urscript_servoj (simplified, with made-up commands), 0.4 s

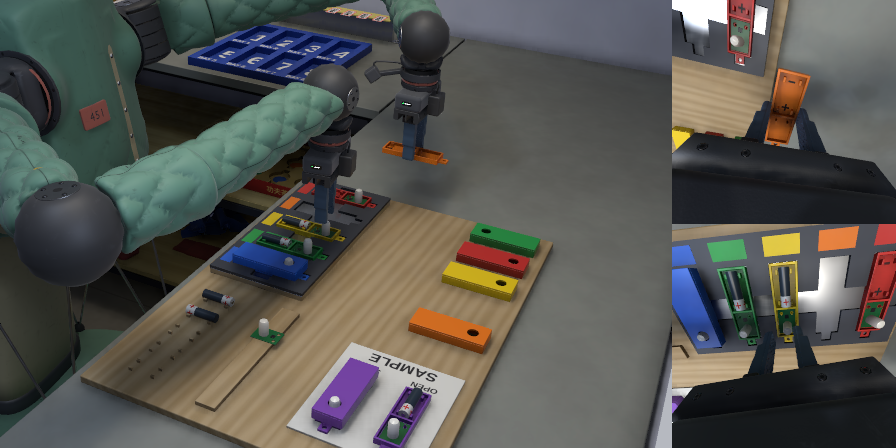R joints 100 44 -90 122 -81 92 -104, 631 -112 895, -1 0 -100, -2 100 0, 26. L joints 106 39 -96 108 102 -90 62, 725 102 934, 0 0 -100, 12 99 0, 35. Torso joints 470. Camera 1012 -1268 1579, -26 82 -50, 95 32 4
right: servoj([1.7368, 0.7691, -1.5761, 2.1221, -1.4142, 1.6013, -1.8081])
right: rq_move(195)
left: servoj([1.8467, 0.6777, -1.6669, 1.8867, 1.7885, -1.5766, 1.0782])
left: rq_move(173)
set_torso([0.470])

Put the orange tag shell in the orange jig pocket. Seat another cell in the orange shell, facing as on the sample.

right: servoj([1.7605, 0.9576, -1.5571, 2.2245, -1.3862, 1.6364, -1.8275])
right: rq_move(191)
left: servoj([1.8251, 0.5644, -1.6724, 2.0082, 1.7719, -1.5129, 1.3064])
left: rq_move(187)
